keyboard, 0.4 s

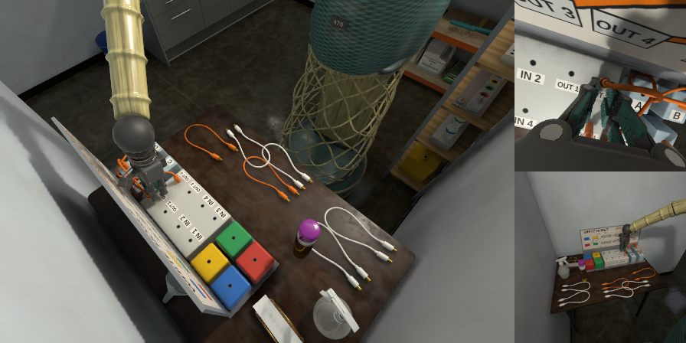R -330 686 344, -12 98 -14, -70 1 71, 15. Base. Camera 801, -3 86 51, 100 4 0

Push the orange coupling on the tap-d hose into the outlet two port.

> f8 w1 x15
